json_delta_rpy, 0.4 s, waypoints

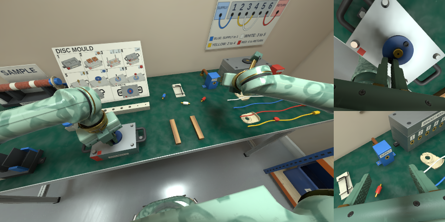R 553 -389 172, 76 -32 -56, -39 -92 -1, 77. L 400 150 86, 0 0 -100, 48 -88 0, 9. Base. Head -12 51. Camera 184 -16 488, 62 -13 -78, -21 -98 0

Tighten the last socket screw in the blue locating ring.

{"right": {"position": {"x": 0.0, "y": -0.2, "z": 0.0}}, "left": {"position": {"x": -0.5, "y": 5.2, "z": -0.5}, "rotation": {"roll": -0.1, "pitch": 0.1, "yaw": -50.7}, "grip": 0.00}}
